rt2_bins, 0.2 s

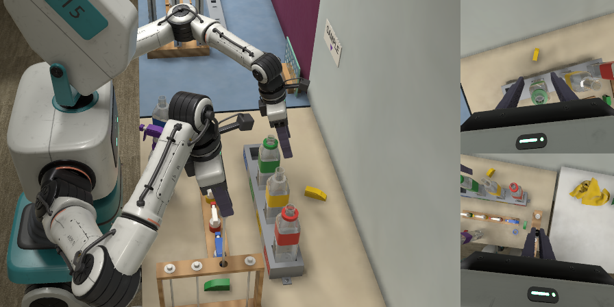R 372 -291 411, 24 1 -97, 0 -100 -1, 10. L 595 97 208, 27 -6 -96, -14 -99 3, 72. Base. Camera 268 -1012 1241, 11 72 -68, 99 -13 2

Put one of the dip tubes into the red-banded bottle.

0 129 129 152 128 128 128 254 165 121 106 119 121 93 171 128 128 128
